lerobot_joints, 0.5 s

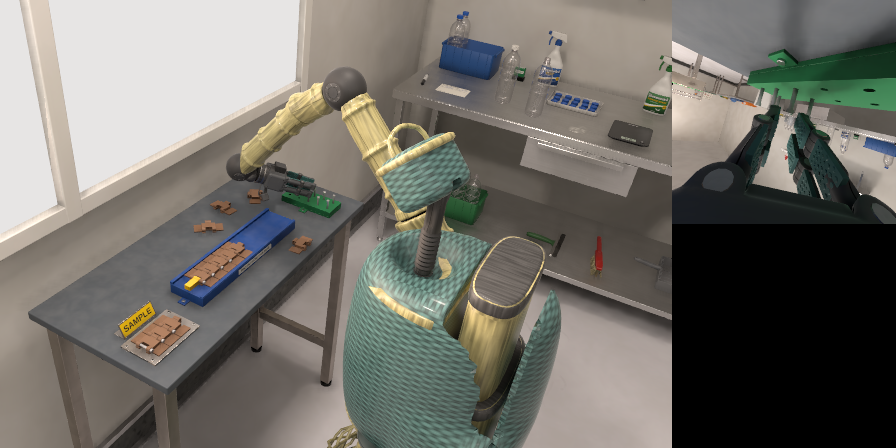R joints 138 8 0 98 133 102 -24, 613 -433 77, -71 -62 -33, 65 -76 0, 22. Torso joints 473. Base. Camera -268 1087 1100, 38 -75 -55, -86 -50 9
{"j1.pos": 138.2, "j2.pos": 7.8, "j3.pos": -0.2, "j4.pos": 98.3, "j5.pos": 133.2, "j6.pos": 102.2, "j7.pos": -24.5, "grip.pos": 19, "t1.pos": 472.6, "forward.pos": 0.0, "left.pos": 0.0, "turn_left.pos": 0.0}

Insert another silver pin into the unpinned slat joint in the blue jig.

{"j1.pos": 137.8, "j2.pos": 7.9, "j3.pos": -0.2, "j4.pos": 98.3, "j5.pos": 133.2, "j6.pos": 101.9, "j7.pos": -24.2, "grip.pos": 0, "t1.pos": 472.6, "forward.pos": 0.0, "left.pos": 0.0, "turn_left.pos": 0.0}
